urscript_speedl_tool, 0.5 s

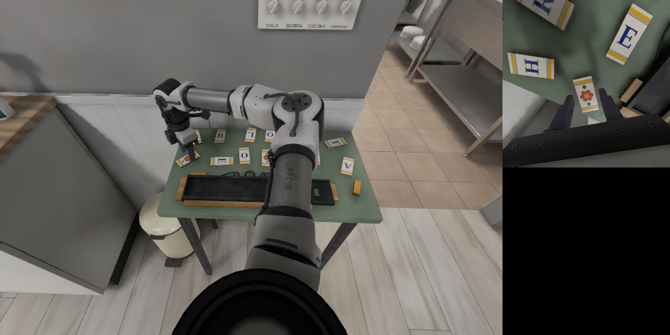R -213 564 534, 0 100 0, 64 0 -77, 46. Camera 594, 0 77 64, 100 0 0

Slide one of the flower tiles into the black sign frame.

speedl(in_tool([-0.010, 0.000, 0.026, 0.01, 0.01, -0.02]), a=5)
rq_move(149)
